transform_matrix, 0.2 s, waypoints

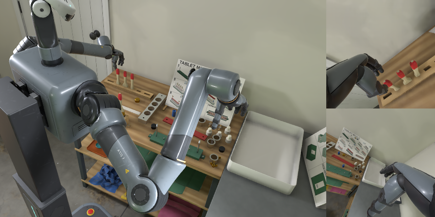R 357 -493 543, 0 0 -100, 100 0 0, 96, tips 17 -13 122, 29 106 123, 6 107 125, -18 107 121. L 697 440 167, -1 -1 -100, -97 -25 1, 36, tips 17 -20 123, 26 -73 125, 6 -73 125, -13 -40 67. Base. Camera -326 -771 1161, 60 47 -65, 66 -75 7
right matrix: 0.000 1.000 -0.001 0.357 1.000 0.000 0.000 -0.493 0.000 -0.001 -1.000 0.543; gripper: 0.096; thumb: 0.017 -0.013 0.122; index: 0.029 0.106 0.123; middle: 0.006 0.107 0.125; ring: -0.018 0.107 0.121
left matrix: 0.251 -0.968 -0.009 0.697 -0.968 -0.251 -0.010 0.440 0.007 0.011 -1.000 0.167; gripper: 0.036; thumb: 0.017 -0.020 0.123; index: 0.026 -0.073 0.125; middle: 0.006 -0.073 0.125; ring: -0.013 -0.040 0.067
base: 0.000 0.000 0.000

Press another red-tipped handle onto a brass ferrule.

right matrix: 0.000 1.000 0.000 0.355 1.000 0.000 0.001 -0.492 0.001 0.000 -1.000 0.544
left matrix: 0.255 -0.967 -0.003 0.696 -0.967 -0.255 -0.002 0.442 0.002 0.003 -1.000 0.163; gripper: 0.037; index: 0.025 -0.073 0.125
